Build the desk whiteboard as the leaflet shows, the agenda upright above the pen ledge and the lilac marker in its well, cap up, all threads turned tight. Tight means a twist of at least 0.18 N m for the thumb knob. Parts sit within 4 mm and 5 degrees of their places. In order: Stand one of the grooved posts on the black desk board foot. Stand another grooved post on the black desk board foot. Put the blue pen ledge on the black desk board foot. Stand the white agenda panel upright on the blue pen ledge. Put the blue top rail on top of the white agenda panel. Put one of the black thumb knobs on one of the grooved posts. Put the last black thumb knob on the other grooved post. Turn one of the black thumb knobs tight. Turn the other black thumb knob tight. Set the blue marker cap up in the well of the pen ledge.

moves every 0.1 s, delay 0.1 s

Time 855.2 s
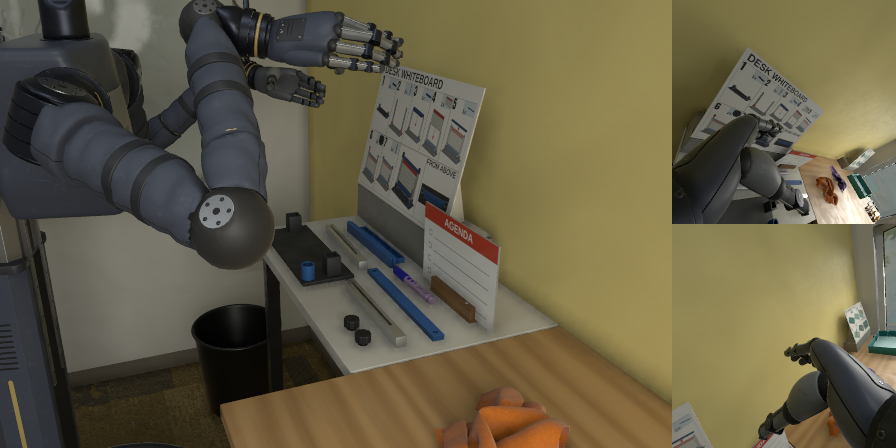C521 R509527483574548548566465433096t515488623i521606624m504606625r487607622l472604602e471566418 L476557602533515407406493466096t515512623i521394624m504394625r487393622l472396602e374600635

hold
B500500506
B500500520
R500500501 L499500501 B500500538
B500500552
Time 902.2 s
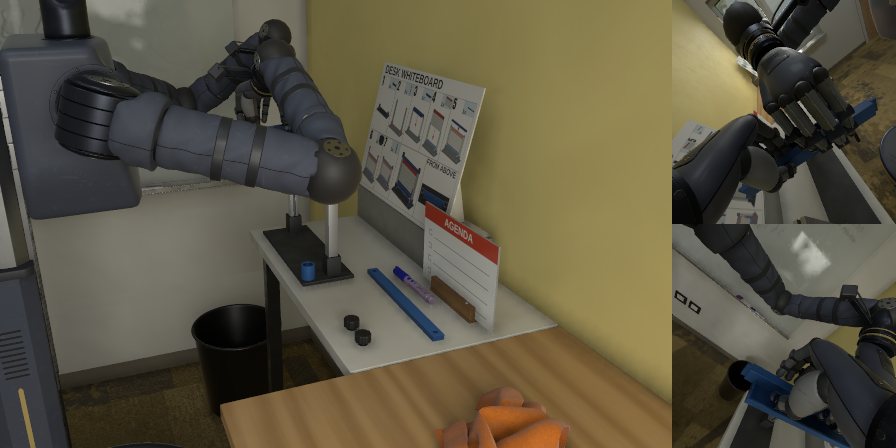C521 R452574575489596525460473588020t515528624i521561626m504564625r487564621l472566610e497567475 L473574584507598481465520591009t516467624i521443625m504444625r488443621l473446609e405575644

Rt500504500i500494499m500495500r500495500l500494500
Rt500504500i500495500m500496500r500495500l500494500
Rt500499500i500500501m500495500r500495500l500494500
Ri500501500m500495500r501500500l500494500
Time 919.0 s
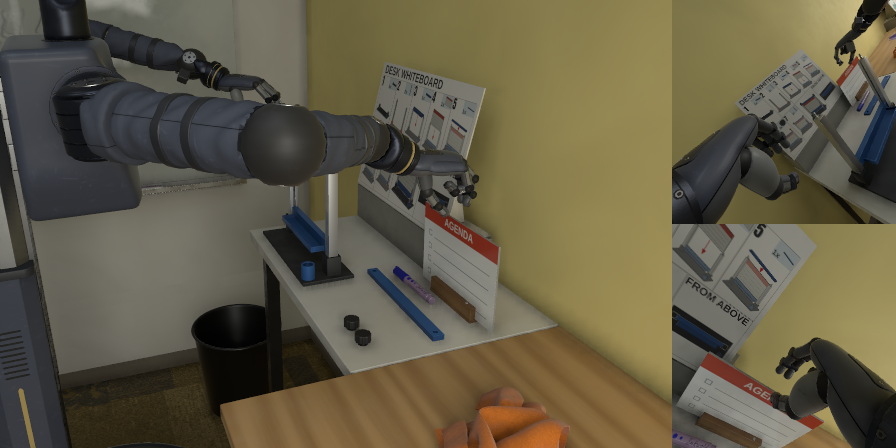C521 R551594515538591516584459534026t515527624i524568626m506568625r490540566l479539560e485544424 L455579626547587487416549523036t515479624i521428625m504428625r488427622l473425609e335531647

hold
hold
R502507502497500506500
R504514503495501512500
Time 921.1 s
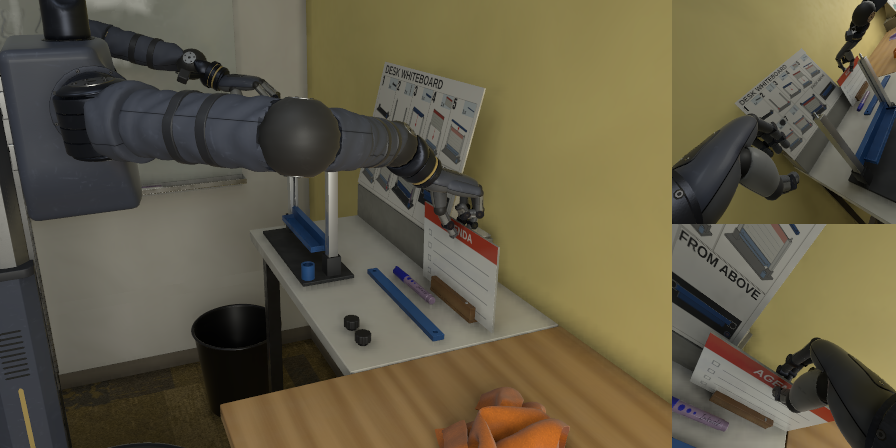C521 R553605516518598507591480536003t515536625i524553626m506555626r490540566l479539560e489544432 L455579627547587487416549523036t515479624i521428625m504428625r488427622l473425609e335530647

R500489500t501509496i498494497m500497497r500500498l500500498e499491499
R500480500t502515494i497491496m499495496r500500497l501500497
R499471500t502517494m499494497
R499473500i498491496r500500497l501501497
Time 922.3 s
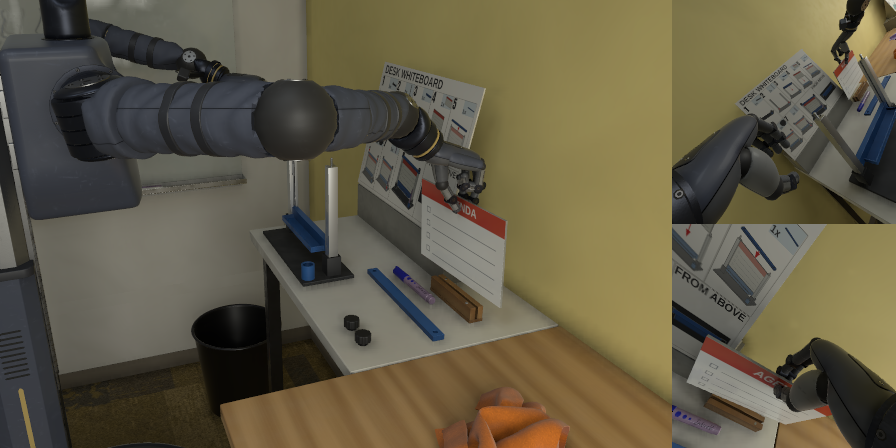C521 R553593516518598507591480536000t515538624i524551625m506553625r490540558l479541553e488538431 L455578627547587487416549523036t515479624i521428625m504428625r488427622l473425609e335529647

R500482500e500481500 L500482500e500482500
R499477500e500479500 L499478500e500479499
R499473500r500502499e499478500 L499474500e499477499
R500474499e500478500 L500475500e500478499
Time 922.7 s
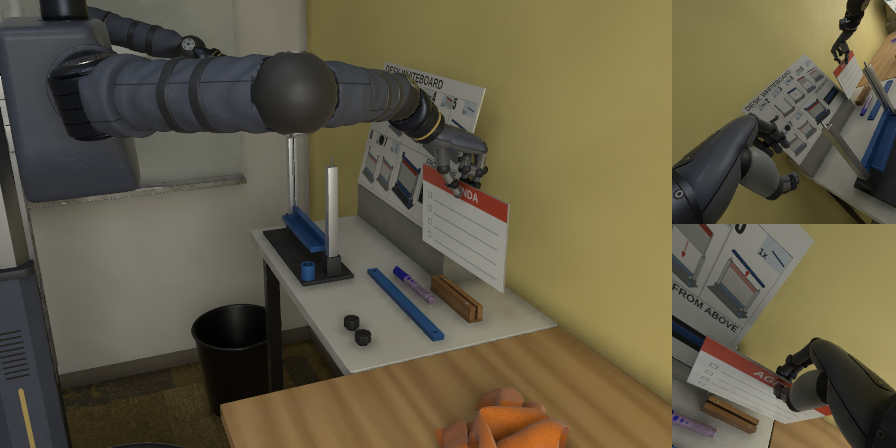C521 R553585516518598507591480536000t515538624i524551625m506553625r490541557l478541551e488530431 L455570627547587487416549523036t515479624i521428625m504428625r488427622l473425609e335522647

R500479499e500481500 L500480500e500481500
R500481500e500482500 L500482500e500482500
R500482501e500482500 L500482500e500482500
R500482500e500482500 L499482500e500482500
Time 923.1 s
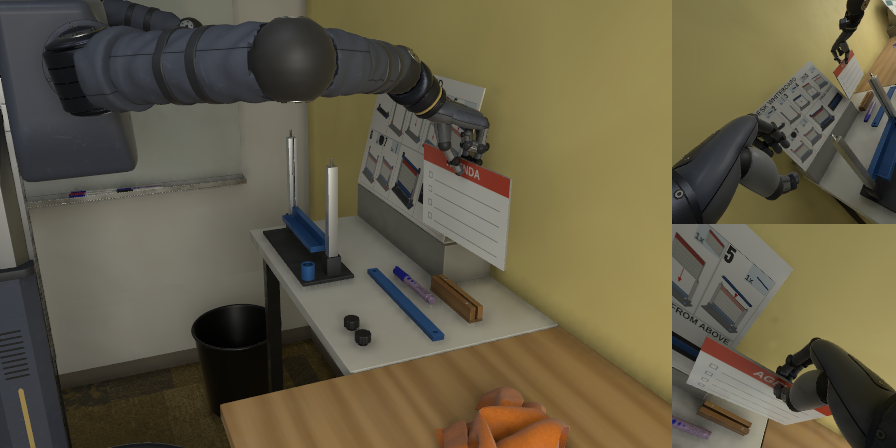C521 R553575516518598507591480536000t515538624i524551625m506553625r490543556l478542551e488521430 L455560627547587487416549523036t515479624i521428625m504428625r488427622l473425609e335513647

R499480500e500480500 L499480500e500481500
R499479500e500479500 L500481499e501480501
R500477500e500478500 L500478499e501479500
R500479500e500479500 L500479500e500480500
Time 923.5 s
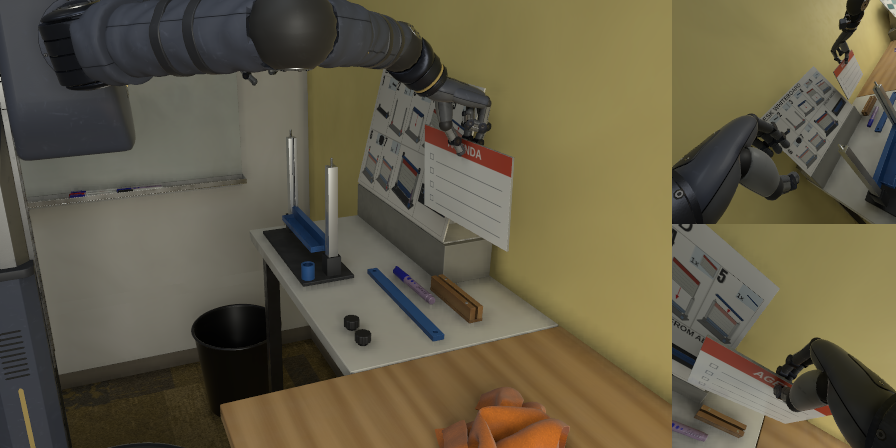C521 R553566516518598507591480536000t515538624i524551625m506553625r490543556l478542551e488512430 L455552627547587487416549523036t515479624i521428625m504428625r488427622l473425609e335504647

R500480500e500480500 L500481500e500480500
R499482500e500482500 L500482500e500481500
R500482500e500482500 L499482500e500482500
R500479500e500480500 L499479500e500480500
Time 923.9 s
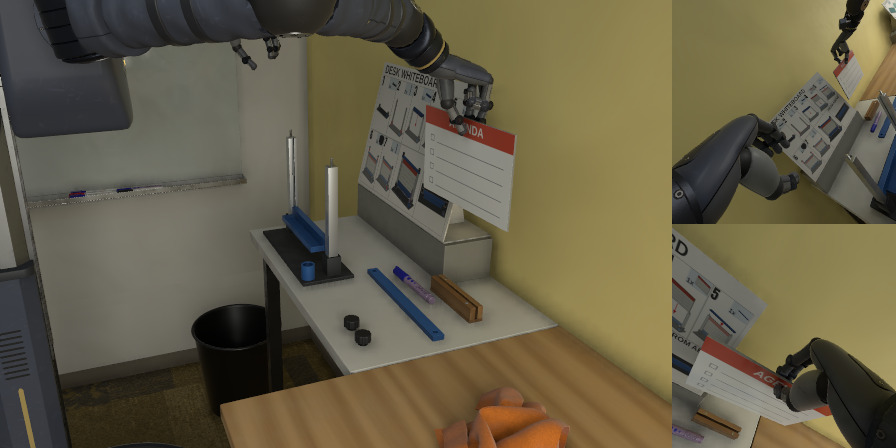C521 R553558516518598507591480536000t515538624i524551625m506553625r490543556l478542551e488503431 L455543627547587487416549522036t515479624i521428625m504428625r488427622l473425609e335495647

R500478500e500478500 L500479500e500479500
R499479499e500480500 L500480500e500481500
R499481500e500482500 L500481500e500482500
R500482500e500482500 L500482500e500482500
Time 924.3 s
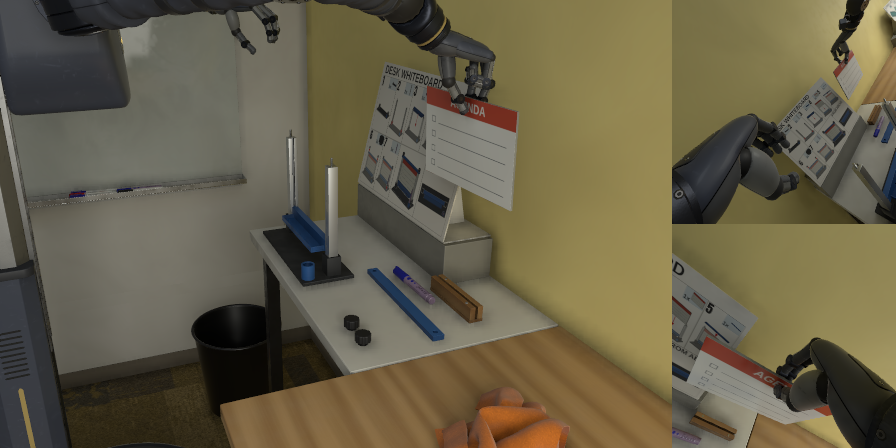C521 R553549516518598507591480536000t515538624i524551625m506553625r490543556l478542551e488494430 L455534627547587487416549523036t515479624i521428625m504428625r488427622l473425609e335486647

R500483500e500483500 L499484500e500483500
R500481500e500482500 L499482500e500482500
R499480500e500480500 L500480500e500480500
R499481500e500481500 L500481500e501481500
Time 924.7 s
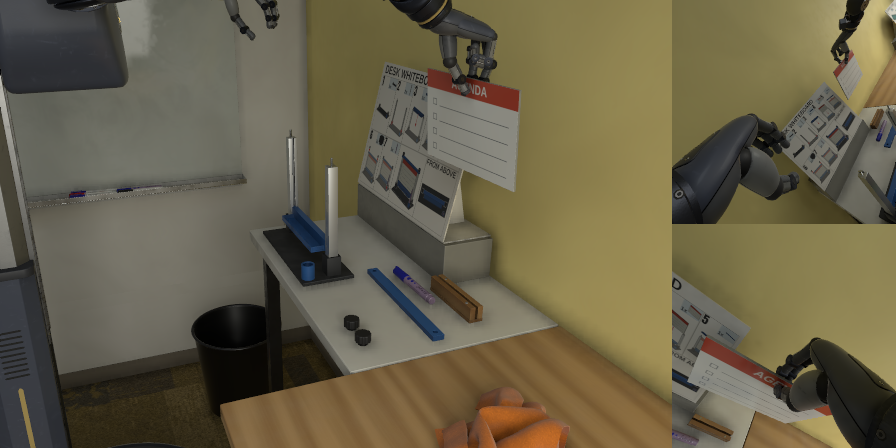C521 R553540516518598507591480536000t515538624i524551625m506553625r490543556l478542551e488484431 L455525627547587487416549523036t515479624i521428625m504428625r488427622l473425609e335476647

R500485500e500483500 L499486500e501484501
R500491500e501487500 L500491500e501489501
R500496500t502516494i498490496m500495498 Le501495501
hold
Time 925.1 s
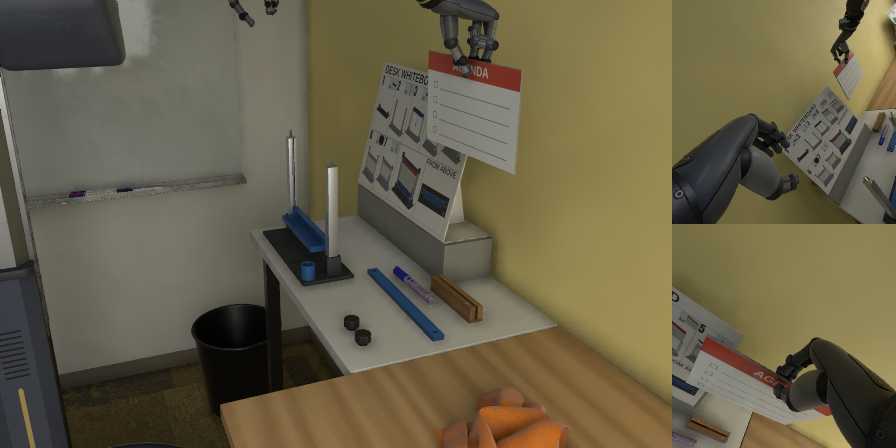C521 R553534516518598507591480536000t515538624i524551625m506553625r490543556l478542551e488479431 L455520627547587487416549523036t515479624i521428625m504428625r488427622l473425609e335471647

hold
hold
hold
R491498506 L500510500500501501500
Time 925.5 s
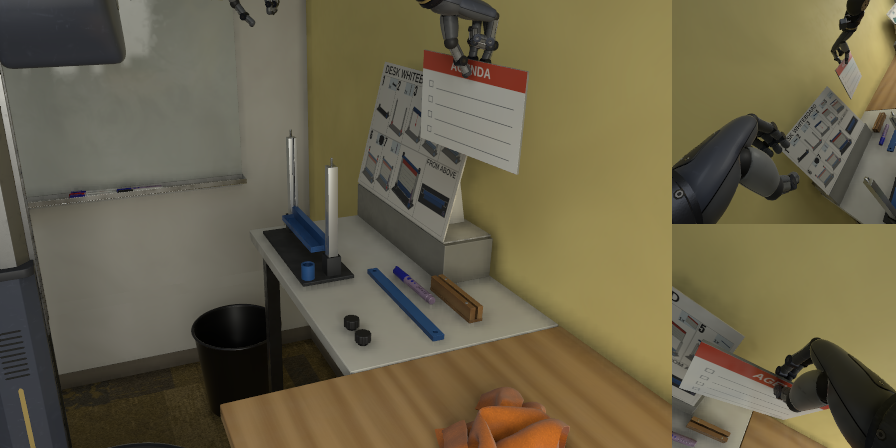C521 R553535516518598507591480536000t514538624i525550625m506554625r490543556l478542551e488479431 L455520627547587487416549522036t515479624i521428625m504428625r488427622l473425609e336471647

R482498514499501500500 L502524501501503502500
R473499524499502501500 L505538502501504503500
R466499531499502501500 L506548504502504504500
R462499534498502501500e511495524 L506553504502504504500
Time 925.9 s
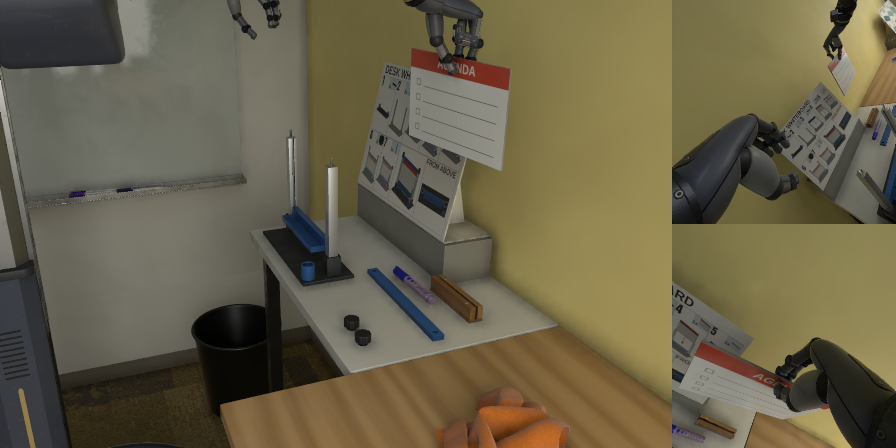C521 R544534523518598506592481535000t514538624i525550625m506554625r490543556l478542551e491479436 L456533627543589486415545527036t515479624i521428625m504428625r488427622l473425609e340484651

R462499533e511493527 L506553503502505504500
R462499531499501501500t504516494e511495531 L506552502502505504500
R462499531499502501500e511496534 L506551501502505504500
R462499531499502501500e510496537 L506551501502505505500
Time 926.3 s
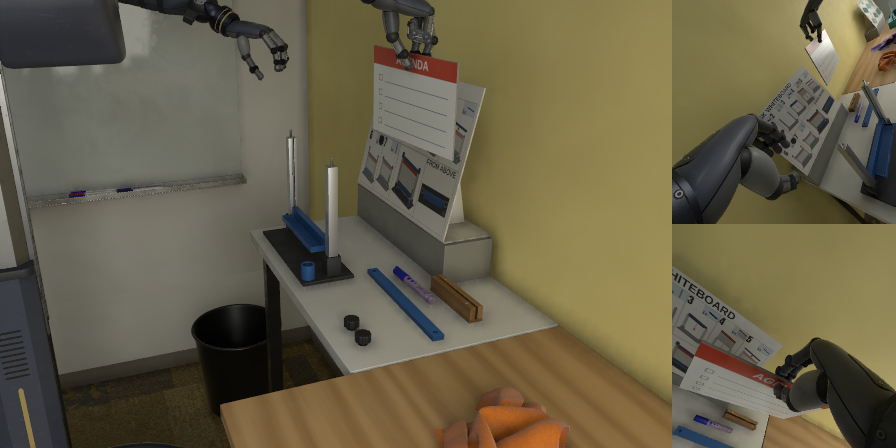C521 R529534536517598504593482533000t515538624i525550625m506554625r490543556l478542551e495477445 L459554628537592486415540534036t515479624i521428625m504428625r488427622l473425609e344501651

R462499532498502501500e508494542 L506550503502504504500
R462500533e506494545 L505541502501503503500
R462500532499502501500 L503529501501503503500
R462500531499502501500 L501514501
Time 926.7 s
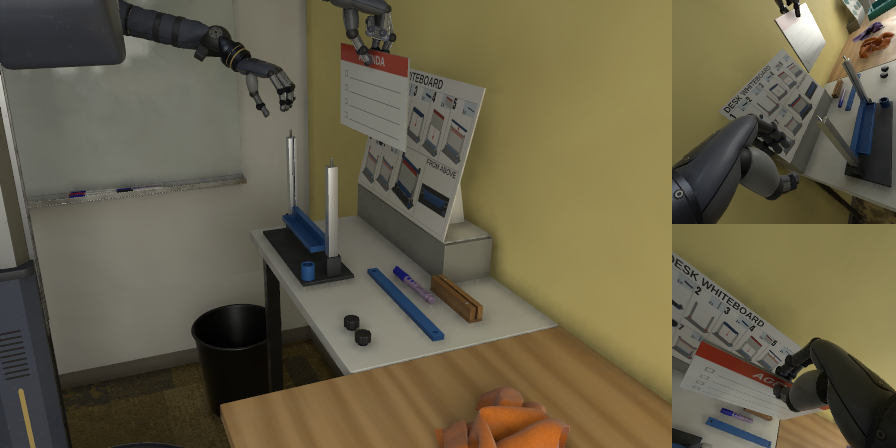C521 R513534550516599502594484531000t515538624i525550625m506554625r490543556l478542551e498475463 L461575629530594485415534540036t515479624i521428625m504428625r488427622l473425609e350519648

R462501531499501501500
R463503531499501501500e496501548
R464506531499502501500e493501548
R469508528 L500500500
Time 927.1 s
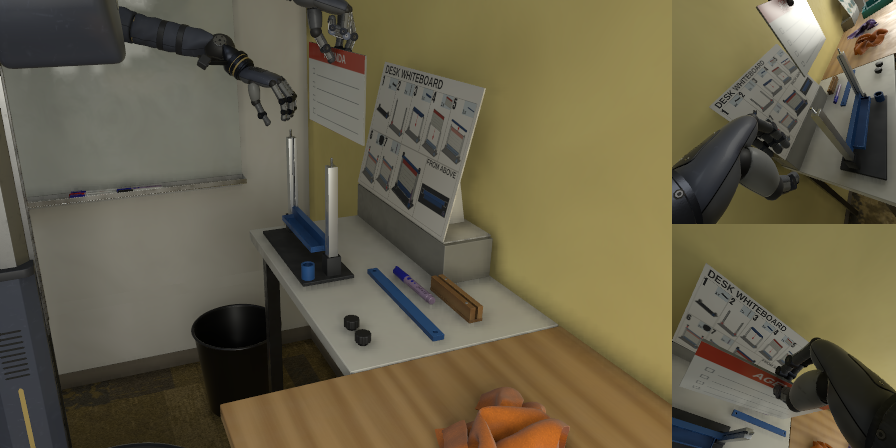C521 R496535564515599500595485529000t515538624i525550625m506554625r490543556l478542551e498475484 L461579629529595485415532542036t515479624i521428625m504428625r488427622l473425609e352521647

R476508522499500500500
R485507513
R492506506
R498504501
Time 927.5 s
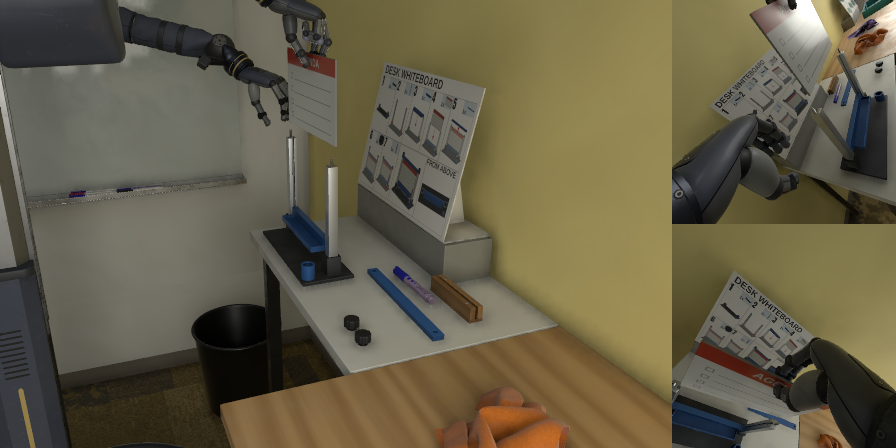C521 R485539574515599498595486528000t515538624i525550625m506554625r490543556l478542551e494478499 L461579629529595485415532541036t515479624i521428625m504428625r488427622l473425609e352521647

R500502499
hold
hold
hold
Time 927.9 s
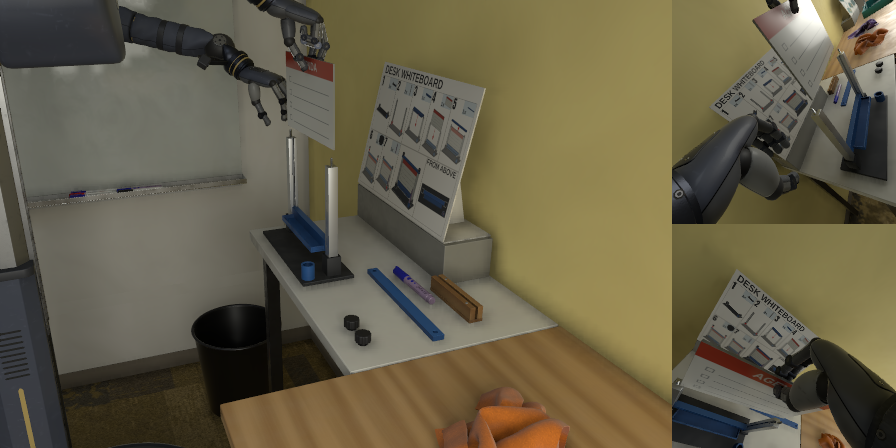C521 R484540574515599498595486528000t515538624i525550625m506554625r490543556l478542551e494479500 L461579629529595486415532542036t515479624i521428625m504428625r488427622l473425609e352521647

R500502500500504500500
R500503500500506500500
R500503500500504500500
R500503500500502500500
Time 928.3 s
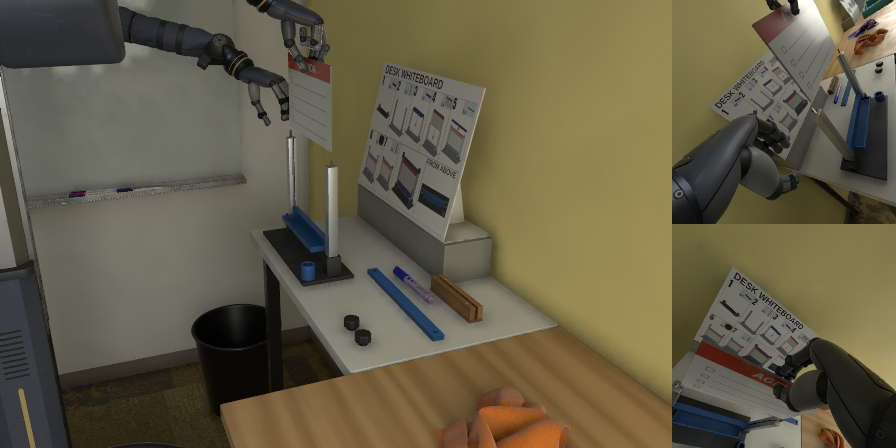C521 R484541574515599498596486524000t515538624i525550625m506554625r490543556l478542551e494480501 L461579629529595486415532542036t515479624i521428625m504428625r488427622l473425609e352521647

Rt504517494i496490496
hold
hold
hold
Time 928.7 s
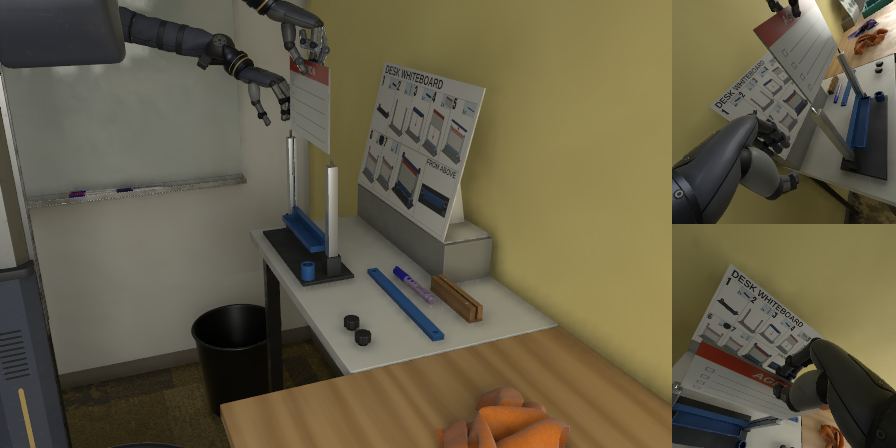C521 R484542574515599497597486522000t515538624i524550625m506554625r490543556l478542551e493481502 L461579629529595486415532541036t515479624i521428625m504428625r488427622l473425609e352521647

hold
Lt500503501i500495501m500498500r500501499
Lt500513502i501485502m500489501r500513493l501505499
Lt500522501i502474501m501477502r502529475l503522490
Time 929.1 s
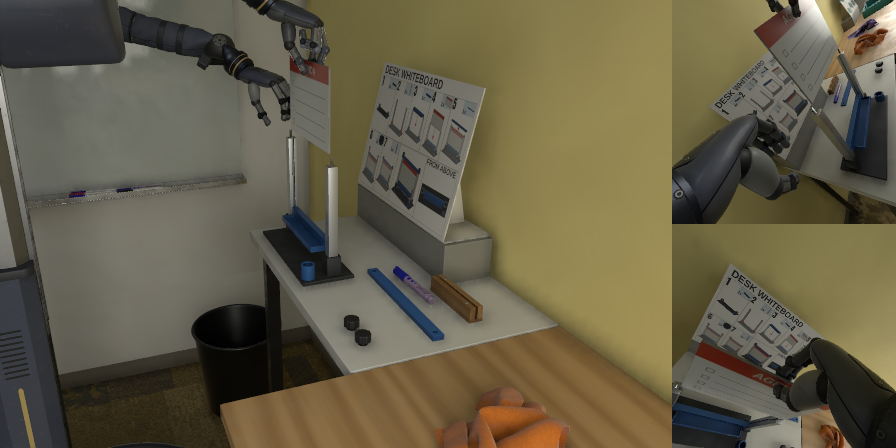C521 R484542574515599498597486522000t515538624i524550625m506554625r490543556l478542551e493480502 L461579629529595486415532542038t515480624i521427625m504428625r488428621l473425609e352521647

Lt501525499i502475498m502472500r502530456l506536469
Lt500520497m502478498r503516456l505526459
Li501493498r501504476l502511465
Lm501495499r500500493l500501482
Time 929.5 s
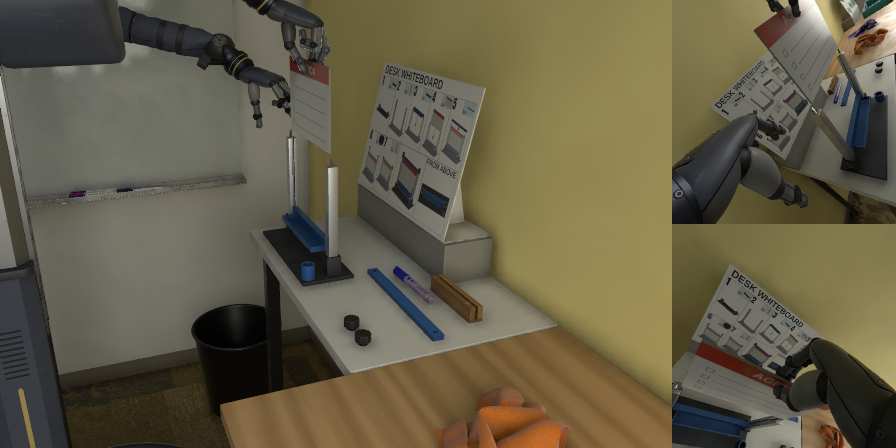C521 R484542574515599498597486522000t515538624i524550625m506554625r490543556l478542551e493480502 L461579629529595486415532541093t515507624i523400626m506398626r490461577l479461579e352521647

Lr500500498
Lr500499496l500499497
hold
hold
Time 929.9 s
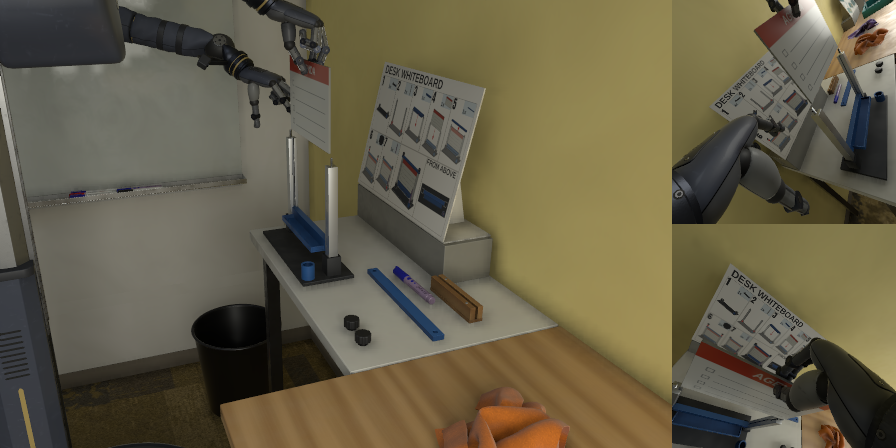C521 R484542574515599498597486522000t515538624i524550625m506554625r490543556l478542551e493480502 L461579629529595486415532542096t515512623i524395624m506394625r490460567l478461560e352521647

hold
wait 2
R499502501 Lt500489501i500507501m500507500
R499505502499500499500 Lt500483501i500512501m500513500
R499507502498499499500 Lt500485501i500511500m500513500
